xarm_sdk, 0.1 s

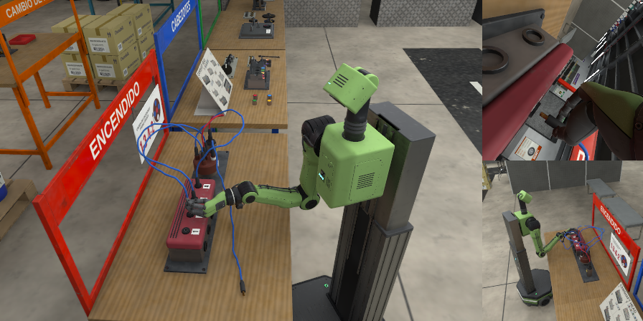R 555 -227 184, 80 -60 -3, 60 80 -3, 10, tips 17 31 124, 21 56 126, 4 55 125, -13 50 121. Base. Camera 663 838 1149, -23 -77 -59, -95 31 -3
arm.set_servo_cartesian([555.3, -226.6, 184.4, -126.0, 87.5, -162.7])
arm.set_gripper_position(85)
arm.move_thumb(17.5, 31.3, 124.4)
arm.move_index(21.1, 56.3, 125.9)
arm.move_middle(4.1, 55.3, 124.6)
arm.move_ring(-12.6, 50.0, 121.3)
base.move(0.0, 0.0, 0.0)

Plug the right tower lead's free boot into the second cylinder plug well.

arm.set_servo_cartesian([555.3, -226.6, 184.6, -124.8, 87.6, -161.7])
arm.set_gripper_position(0)
arm.move_thumb(19.1, 64.6, 109.6)
arm.move_index(19.6, 35.8, 116.6)
arm.move_middle(4.7, 46.1, 119.9)
arm.move_ring(-11.9, 47.0, 119.6)
